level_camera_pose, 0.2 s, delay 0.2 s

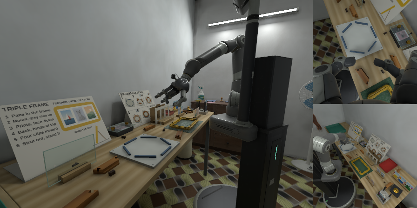R 83 139 857, -51 81 -27, -55 -7 83, 47, tips 0 -37 158, 30 125 157, 0 34 160, -30 125 157. Base. Camera 361, 0 16 99, 100 0 0
R521535464449581473445493583047t500500500i500500500m500500500r500500500 B500500500

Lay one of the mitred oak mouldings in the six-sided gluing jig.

R521540454454582467436495577047t500500501
